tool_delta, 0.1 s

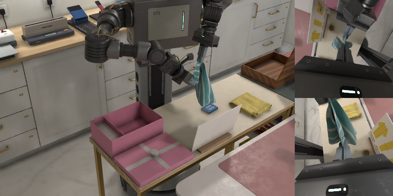R 200 821 1428, 59 69 41, 56 0 -83, 3. L 232 712 1444, -21 96 -19, -68 0 74, 2. Base. Camera 1053, 0 54 84, 100 1 0

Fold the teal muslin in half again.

R500500500500500500502 L500500500500500500503 B500500500
